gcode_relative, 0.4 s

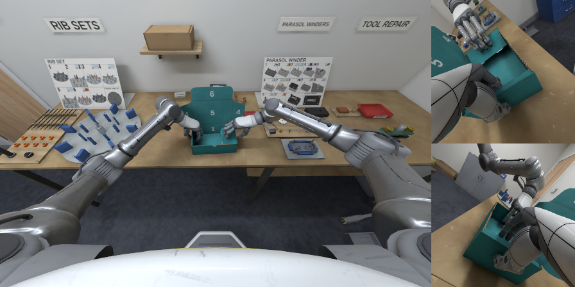R 616 -91 55, -1 35 -94, -3 93 35, 39, tips 15 27 133, 25 80 135, 7 84 135, -11 85 131. L 628 120 27, -1 9 -100, -11 99 9, 4, tips 17 -42 133, 25 -61 134, 6 -63 133, -11 -64 130. Base. Head 0 52. Camera 128 -1 623, 62 0 -78, 0 -100 0

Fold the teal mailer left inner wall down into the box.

T1 G91 G1 X2.5 Y-1.4 Z-16.5 A-13.5 B-0.5 C-0.3 S40.6
T1 M100 (thumb) 0.3 1.3 -0.2
T1 M100 (index) 0.1 -1.2 -0.3
T1 M100 (middle) 0.0 -3.1 -0.1
T1 M100 (ring) 0.0 -4.5 0.0
T2 G91 G1 X0.3 Y0.5 Z-0.3 A0.0 B0.0 C0.0 S0.4
